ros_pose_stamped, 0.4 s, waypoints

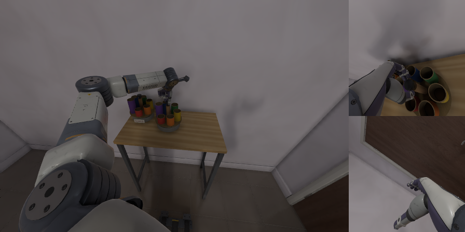R 536 -244 412, 88 47 11, 46 -89 5, 96, tips 15 -12 123, 21 106 124, 4 106 125, -13 107 122, -28 104 102. L 600 530 200, 1 1 -100, -46 -89 -1, 35, tips 15 -22 125, 24 -71 125, 7 -72 126, -9 -40 65, -21 -39 59. Head 41 37. Camera 116 56 586, 61 52 -60, 65 -76 0
right_pose: {position: {x: 0.5359, y: -0.2442, z: 0.4121}, orientation: {x: -0.645, y: -0.177, z: -0.726, w: 0.162}}
right_gripper: {position: 0.0960}
right_thumb: {thumb_x: 0.0149, thumb_y: -0.0120, thumb_z: 0.1231}
right_index: {index_x: 0.0211, index_y: 0.1056, index_z: 0.1242}
right_middle: {middle_x: 0.0039, middle_y: 0.1063, middle_z: 0.1253}
right_ring: {ring_x: -0.0126, ring_y: 0.1067, ring_z: 0.1216}
right_little: {little_x: -0.0281, little_y: 0.1044, little_z: 0.1022}
left_pose: {position: {x: 0.5998, y: 0.5299, z: 0.2003}, orientation: {x: -0.972, y: 0.235, z: -0.004, w: 0.004}}
left_gripper: {position: 0.0350}
left_thumb: {thumb_x: 0.0151, thumb_y: -0.0216, thumb_z: 0.1246}
left_index: {index_x: 0.0241, index_y: -0.0713, index_z: 0.1252}
left_middle: {middle_x: 0.0065, middle_y: -0.0720, middle_z: 0.1255}
left_ring: {ring_x: -0.0095, ring_y: -0.0404, ring_z: 0.0653}
left_little: {little_x: -0.0212, little_y: -0.0392, little_z: 0.0594}
head: {pan: 0.708, tilt: 0.645}

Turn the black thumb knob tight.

right_pose: {position: {x: 0.5360, y: -0.2439, z: 0.4121}, orientation: {x: -0.645, y: -0.177, z: -0.726, w: 0.161}}
left_pose: {position: {x: 0.5990, y: 0.5302, z: 0.1999}, orientation: {x: -0.982, y: -0.191, z: 0.000, w: 0.006}}
left_gripper: {position: 0.0352}
left_thumb: {thumb_x: 0.0157, thumb_y: -0.0222, thumb_z: 0.1246}
left_index: {index_x: 0.0240, index_y: -0.0711, index_z: 0.1251}
left_ring: {ring_x: -0.0096, ring_y: -0.0403, ring_z: 0.0651}
left_little: {little_x: -0.0209, little_y: -0.0391, little_z: 0.0594}
